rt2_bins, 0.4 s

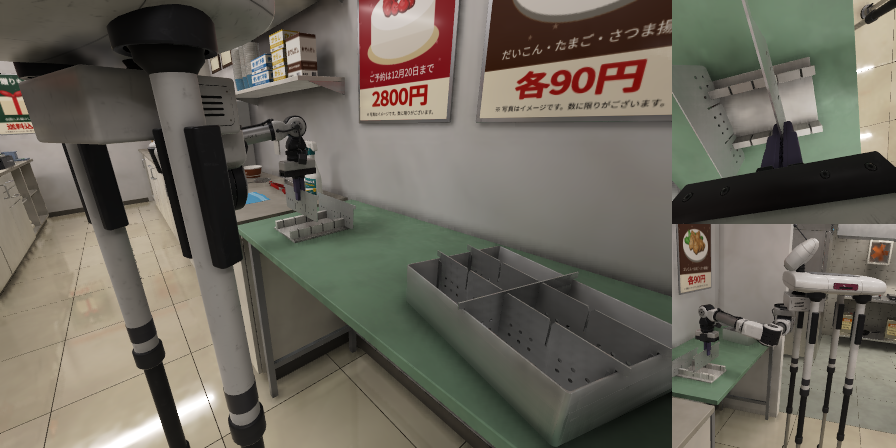R 664 147 125, -1 0 -100, -91 42 0, 2. Base. Camera -109 -502 376, 79 52 -33, 54 -84 -4

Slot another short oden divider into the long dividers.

0 117 98 168 128 128 142 255 128 128 128
